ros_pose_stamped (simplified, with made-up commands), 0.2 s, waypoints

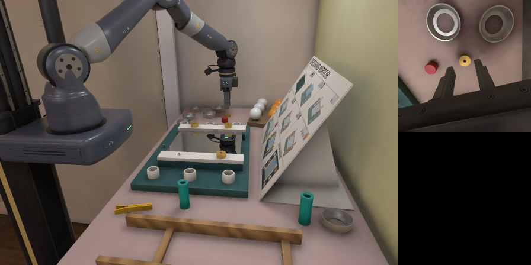R 459 443 54, 0 0 -100, 0 100 0, 37. Base. Camera 558 -658 375, -19 91 -37, 98 18 -5
pose: {position: {x: 0.4590, y: 0.4428, z: 0.0536}, orientation: {x: 0.001, y: 1.000, z: 0.001, w: 0.002}}
gripper: {position: 0.0368}
base: {forward: 0.0000, left: 0.0000, turn_left: 0.000}

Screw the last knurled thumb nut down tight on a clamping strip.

pose: {position: {x: 0.4598, y: 0.4430, z: 0.0158}, orientation: {x: 0.000, y: 1.000, z: -0.001, w: 0.000}}
base: {forward: 0.0003, left: 0.0003, turn_left: -0.001}
